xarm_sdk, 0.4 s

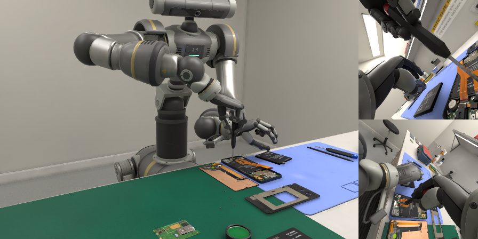R 672 -139 95, 10 9 -99, 40 91 13, 0, tips 13 33 104, 22 47 106, 5 46 105, -8 36 47, -19 35 43. L 705 -28 50, 63 53 -56, -52 -25 -82, 19, tips 13 -24 104, 20 -55 105, 6 -55 105, -8 -34 56, -18 -32 50. Camera 1250 -619 298, -86 46 -23, 48 88 0
right.set_servo_cartesian([671.9, -139.1, 95.3, 172.8, 2.9, 156.0])
right.set_gripper_position(5)
right.move_thumb(12.5, 33.2, 104.0)
right.move_index(22.0, 46.7, 105.7)
right.move_middle(5.1, 45.7, 105.0)
right.move_ring(-8.2, 36.4, 47.1)
right.move_little(-18.7, 35.2, 42.9)
left.set_servo_cartesian([704.5, -28.3, 49.8, -124.6, 6.7, -54.6])
left.set_gripper_position(197)
left.move_thumb(12.8, -23.7, 104.4)
left.move_index(19.8, -55.3, 105.2)
left.move_middle(5.8, -54.6, 105.5)
left.move_ring(-8.4, -33.7, 55.6)
left.move_little(-18.4, -32.5, 50.5)

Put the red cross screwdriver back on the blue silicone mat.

right.set_servo_cartesian([671.1, -139.8, 92.4, 173.2, 2.6, 153.6])
right.set_gripper_position(3)
right.move_thumb(13.8, 45.5, 99.5)
right.move_index(18.6, 37.5, 102.1)
right.move_middle(4.3, 40.1, 101.8)
right.move_ring(-8.2, 36.5, 46.9)
right.move_little(-18.4, 35.2, 42.9)
left.set_servo_cartesian([704.9, -28.5, 49.4, -124.6, 6.7, -54.6])
left.set_gripper_position(200)
left.move_thumb(13.1, -22.8, 104.4)
left.move_index(20.5, -55.2, 105.0)
left.move_ring(-8.4, -33.8, 55.1)
left.move_little(-18.2, -32.4, 50.5)
